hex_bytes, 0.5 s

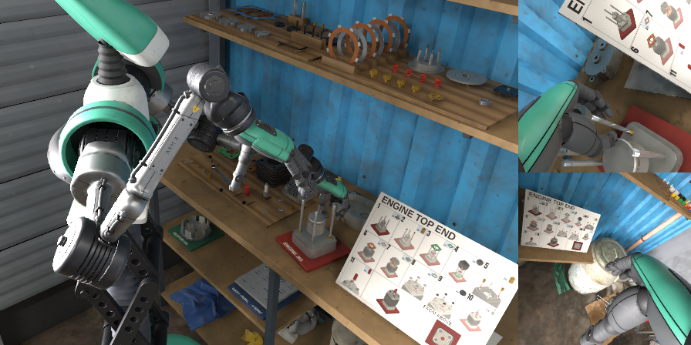R 37 471 734, 0 100 0, 99 0 12, 96, tips 15 -12 123, 21 106 124, 4 106 125, -13 107 122, -28 104 102. L 266 894 1234, 3 100 3, -100 4 -1, 20, tips 15 -29 124, 24 -64 125, 7 -64 126, -10 -42 65, -21 -39 59. Base. Camera 1038, 2 52 85, 100 -5 0

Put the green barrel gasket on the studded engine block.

8008008008008008000008008008008008008008008008008008008008008008007F07EB5FE800800800C8980080080080080080080080080080180F80F800800800800800800
